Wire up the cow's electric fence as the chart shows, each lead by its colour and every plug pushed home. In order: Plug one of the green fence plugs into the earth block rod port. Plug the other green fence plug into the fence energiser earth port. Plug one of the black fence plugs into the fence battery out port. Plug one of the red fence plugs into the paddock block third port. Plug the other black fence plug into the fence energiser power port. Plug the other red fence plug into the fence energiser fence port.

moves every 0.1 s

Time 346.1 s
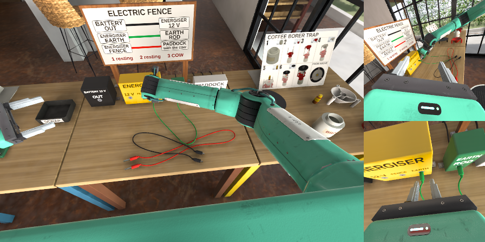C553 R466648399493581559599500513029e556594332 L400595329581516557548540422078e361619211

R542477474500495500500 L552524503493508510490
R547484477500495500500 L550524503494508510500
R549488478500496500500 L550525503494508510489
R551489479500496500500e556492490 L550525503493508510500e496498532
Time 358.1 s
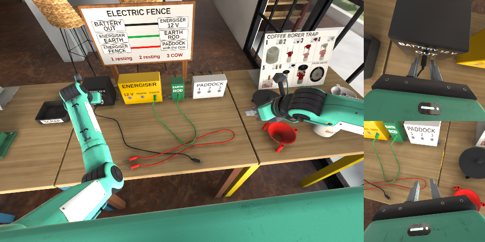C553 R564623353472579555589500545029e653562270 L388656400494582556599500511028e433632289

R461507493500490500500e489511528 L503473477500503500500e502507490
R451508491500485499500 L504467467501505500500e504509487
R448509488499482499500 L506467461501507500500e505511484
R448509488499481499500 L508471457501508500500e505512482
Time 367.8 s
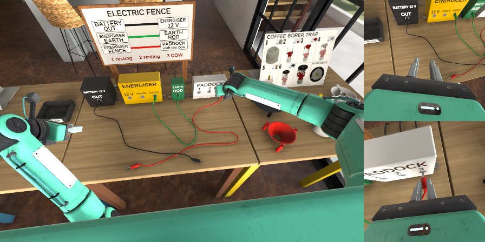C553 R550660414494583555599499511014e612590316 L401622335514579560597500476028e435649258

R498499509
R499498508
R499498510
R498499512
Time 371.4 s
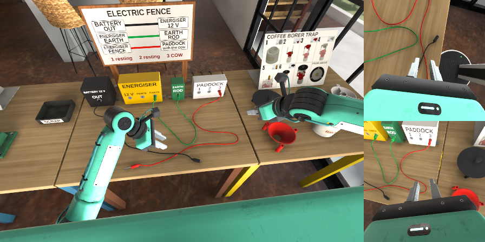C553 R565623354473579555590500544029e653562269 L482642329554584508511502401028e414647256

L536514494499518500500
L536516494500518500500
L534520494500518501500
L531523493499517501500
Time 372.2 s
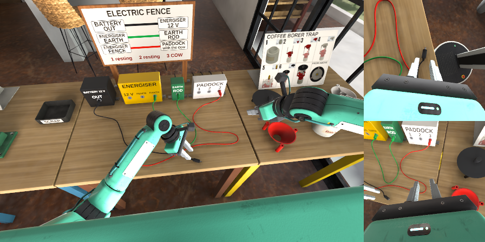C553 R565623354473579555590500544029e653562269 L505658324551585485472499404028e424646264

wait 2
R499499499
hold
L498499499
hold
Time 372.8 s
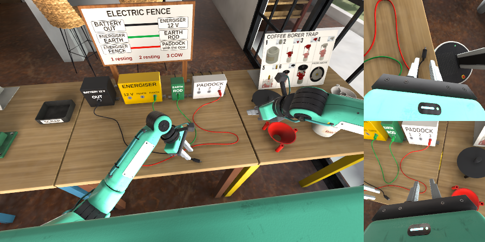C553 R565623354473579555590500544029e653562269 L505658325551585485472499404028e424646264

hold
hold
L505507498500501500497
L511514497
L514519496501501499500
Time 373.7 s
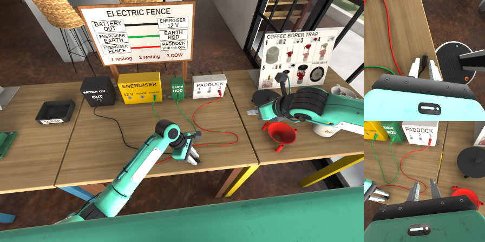C553 R565623354473579555590500544029e653562269 L512669323551585485470501405025e427647261

hold
hold
L499499499500500500477
hold
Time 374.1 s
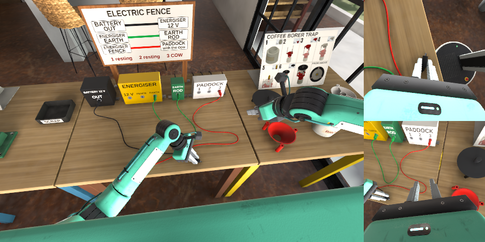C553 R565623354473579555590500544029e653562269 L512669323551585484470500405014e427647261

hold
hold
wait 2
L496489502
L492478506500498499500
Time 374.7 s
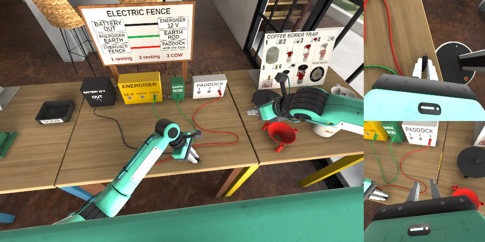C553 R565623354473579555590500544029e653562269 L511666324551585485471500404013e427647262

L486472510498493498500
L482471513496488496500
L479474515494485495500
L477480515494483495500
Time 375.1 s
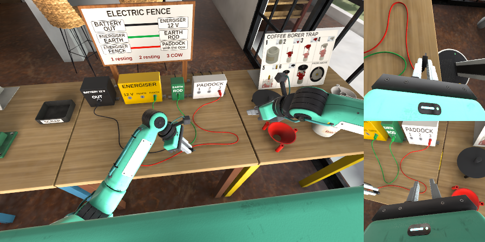C553 R565623354473579555590500544029e653562269 L505656329557581488486496401013e426647262

L476486516494483496500
L475491517494484496500e493501496
L474495518494484495500e492501495
L473497518495483495500
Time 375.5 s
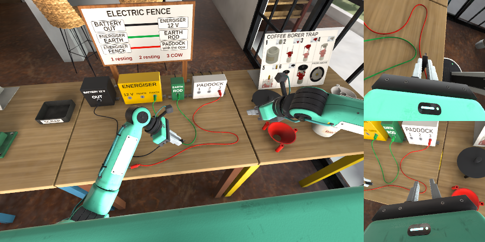C553 R565623354473579555590500544029e653562269 L493652338565576498513485402013e423647260

L472498518495483495500
L472498518495483496500
L473499518494483496500
L473499518494483495500
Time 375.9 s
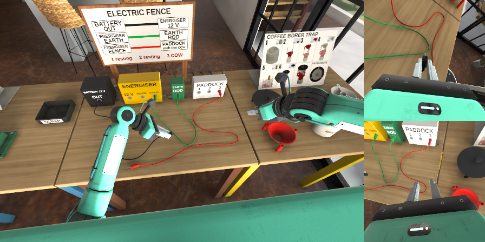C553 R565623354473579555590500544029e653562269 L481651346570571509536475410013e422648257

L472498518495483495500
L472498518495483495500
L472499518494484495500
L472499518494484495500
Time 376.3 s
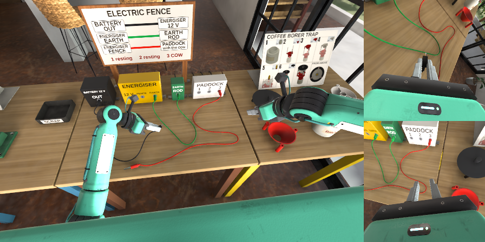C553 R565623354473579555590500544029e653562269 L470651354571567520555465424013e422648256

L472498518495483496500
L471499517495483496500
L471499517494483496500
L471499518494483495500
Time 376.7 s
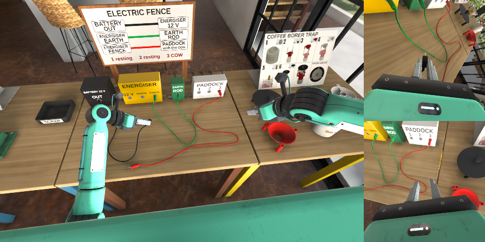C553 R565623354473579555590500544029e653562269 L458651363569565533569455444013e422648257

L471499519495483495500
L471499519495483495500
L472499519495484496500e514498511
L472500519494484496500e527496515
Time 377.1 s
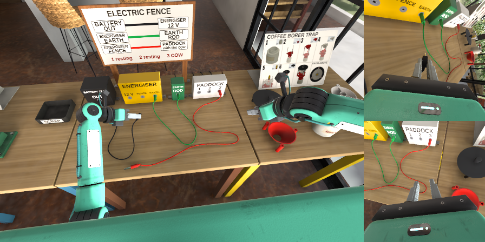C553 R565623354473579555590500544029e653562269 L445651371564563544577445466013e425647260

L474502521494483496500e533494519
L475504523494483495500e533491522
L476506524494483495500e532489525
L478506525494483496500e523488524
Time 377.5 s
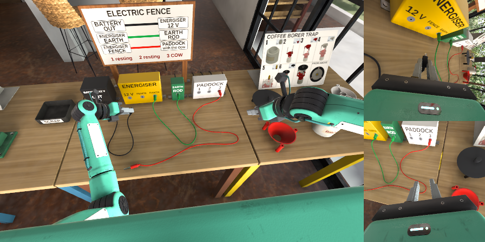C553 R565623354473579555590500544029e653562269 L435652382557563553577437492013e439644269

L481508528495483496500e514487523
L483510531495485497500e514483526
L489511528497491498500e508484525
L494509523
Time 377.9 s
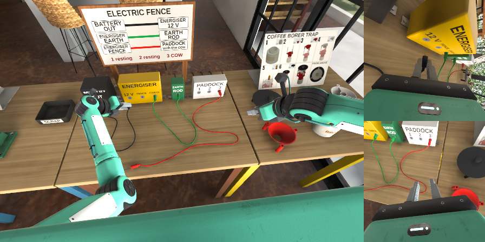C553 R565623353473579555590500544029e653562269 L429657394550564559575434509013e444638279

L496505512
L498500503
L499498499500499500500
hold
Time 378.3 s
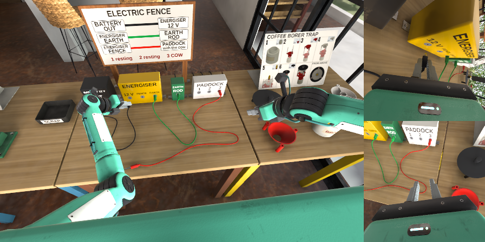C553 R565623353473579555590500544029e653562269 L429658397549564559575434509013e443636282

hold
L499499504
L499499508
L499499509
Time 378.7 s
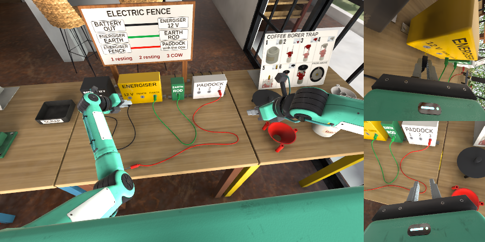C553 R565623353473579555590500544029e653562269 L429658399549564559575434509013e442635283

L499499508
L498498508
L498498507
L498499506
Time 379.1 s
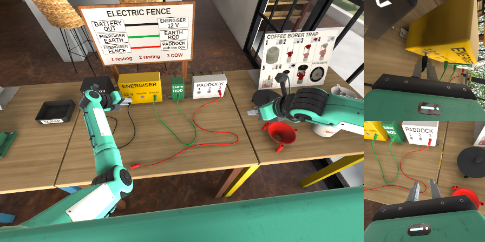C553 R565623353473579555590500544029e653562269 L428658403549564559575434509013e441633286

L498499506
L499499506
L499499506
L499499508
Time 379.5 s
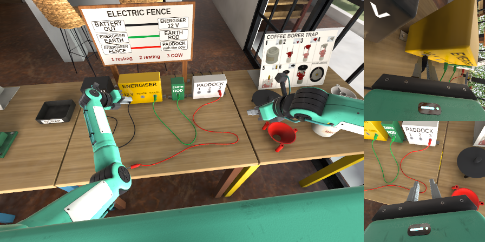C553 R565623354473579555590500544029e653562269 L428658405549565558575434509013e440632289

L499499509501500500500
L499499509
L498499511
hold
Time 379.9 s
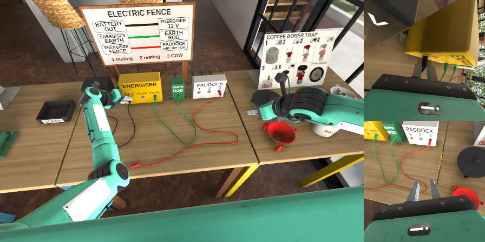C553 R565623354473579556590500544029e653562270 L428658406551565557575434509013e438631291

hold
hold
L499499505
L500499500502498501515
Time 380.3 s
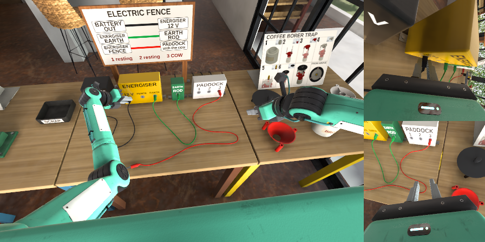C553 R565623354473579555590500544029e653562270 L428658406550565557575434509013e438631290

L500499499
hold
hold
R497498497 L499496496
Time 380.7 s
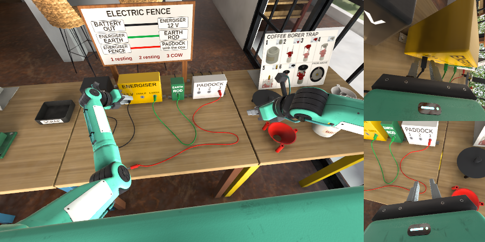C553 R565623353473579555590500544029e653562268 L428658405549565558575435509028e439632288

R488501495500498500500 L494491491
R476504493500495500500 L488485484
R463507490500490500500 L481477473501502505500
R454509487500485499500 L477472464503505511500e499510486
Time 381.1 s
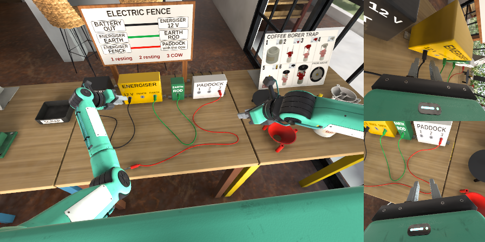C553 R553626350467579552584500554029e651565274 L422650396547567558579439507028e439634285

R450509485500482499500 L477471458503506514500e503510485
R449509485500482500500e482516533 L480474455503507515500e499512482
R449510485500482500500e480516534 L482477453503507516500
R449509485500481499500 L483479451503507515500
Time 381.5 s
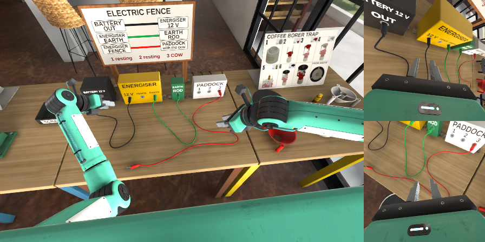C553 R532630344455579541566499575029e644572288 L414639377536573558591458496028e439640276

R450509484499481499500 L483479450503507515500
R450509484499482500500 L484479450503508516500
R450510484500482500500e470515533 L484479450503508516500
R451510484500482500500e467512533 L484479451503507515500
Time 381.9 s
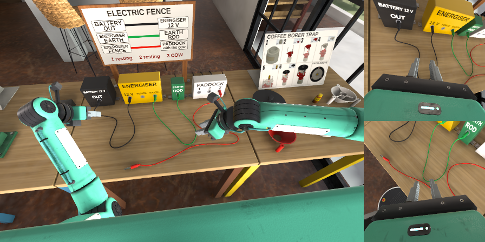C553 R510635338446580527543499590029e632580302 L407631356524577559597481485028e434646264

R451509484500482500500 L483479451503507515500
R451509484500482499500 L484480453503507514500e475508473
R451509483500481499500 L488483461502505510500e472506475
R452509484500481500500 L491488472501503506500e478503483
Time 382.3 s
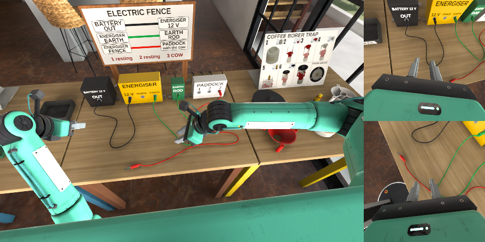C553 R490639331441580510516499599029e616585316 L401623338515578560597499477028e424650253

R453511484499482500500 L495494485500502503500e489500493
R454513484499482500500
R454515484500482500500
R456517484500482500500
